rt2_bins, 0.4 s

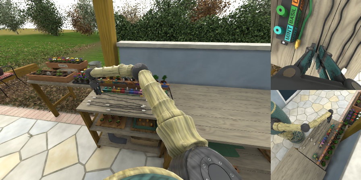R 962 -185 48, 1 -9 -100, -76 64 -7, 12. Base. Head -36 35. Camera 121 -52 615, 66 -48 -57, -59 -81 0

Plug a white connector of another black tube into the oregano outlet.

0 117 110 146 82 131 161 255 128 128 128 128 128
